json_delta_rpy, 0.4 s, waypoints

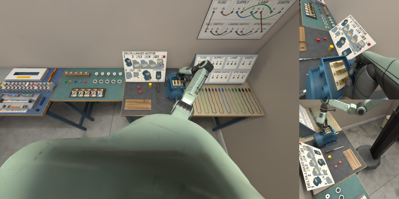R 735 -58 187, -2 -3 -100, 56 83 -4, 4, tips 22 40 128, 25 71 131, 8 53 87, -14 50 77. Base. Camera 92 20 914, 46 15 -88, 31 -95 0

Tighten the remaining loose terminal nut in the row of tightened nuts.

{"arm": {"position": {"x": 0.3, "y": 0.1, "z": 0.4}, "rotation": {"roll": 0.0, "pitch": -0.1, "yaw": 0.0}, "grip": 0.00, "thumb": {"thumb_x": -12.0, "thumb_y": 5.9, "thumb_z": 0.2}, "index": {"index_x": 9.9, "index_y": -5.6, "index_z": 0.2}, "middle": {"middle_x": 0.0, "middle_y": 0.0, "middle_z": 0.1}, "ring": {"ring_x": 0.0, "ring_y": 0.0, "ring_z": -0.8}}}
